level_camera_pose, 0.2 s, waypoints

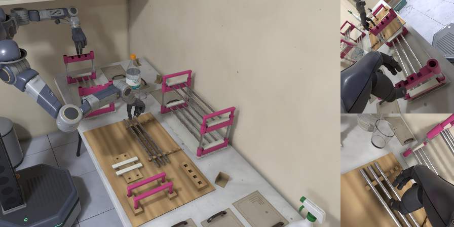R -137 1003 1279, -6 99 -11, 58 12 81, 28, tips 15 25 124, 24 68 125, 6 68 125, -10 40 66, -21 40 59. L -537 892 1786, 0 100 0, -45 0 89, 38, tips 15 -20 125, 24 -73 126, 6 -73 125, -10 -40 66, -22 -39 60. Base. Camera 1868, 4 61 79, 100 -6 0
R466751570494599489558512581028t500500500i500500500m500500500r500500500l500500500 L366723696500600500455500589038t500500500i500500500m500500500r500500500l500500500 B500500500

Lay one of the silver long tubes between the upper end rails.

R474756565488598486569518570028t500501500l500500499 L366723696500600500455500589037
